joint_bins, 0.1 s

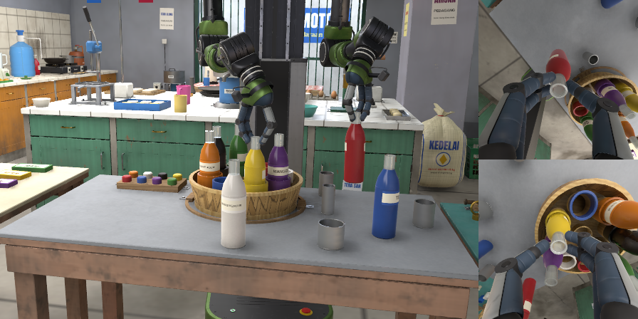R joints -13 4 93 25 -67 139, 525 -72 971, 0 -1 -100, -63 -78 1, 23, tips 0 -22 144, 12 18 146, -12 18 146. L joints 8 -15 121 32 -81 127, 410 212 1019, 1 0 -100, 69 -72 0, 15, tips 0 19 145, 12 -12 146, -12 -14 146. Torso joints 816. Base. Camera 1805 -100 1210, -97 -1 -23, -1 100 1

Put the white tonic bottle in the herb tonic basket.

131 132 129 128 125 131 74 128 129 128 128 128 128 128 127 128 115 127 133 127 126 131 0 128 128 128 128 128 128 128 128 128 128 128 128 128
